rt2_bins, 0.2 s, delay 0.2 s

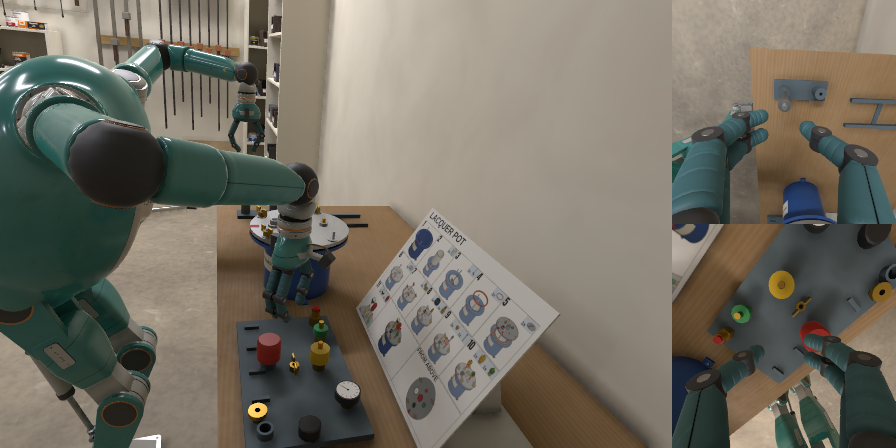R 428 -356 124, 1 0 -100, -69 -72 -1, 44, tips 0 -31 146, 12 30 147, -12 30 147. L 395 423 249, 1 0 -100, 100 -1 1, 34, tips 0 26 145, 12 -25 147, -12 -25 146. Base. Camera 296 -1024 561, 27 89 -37, 96 -26 9

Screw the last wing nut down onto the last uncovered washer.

0 128 121 121 129 128 133 166 128 128 128 128 128 128 128 128 128 128 128 128 128 128 128 186 128 128 128 128 128 128 128 128 128 128 128 128
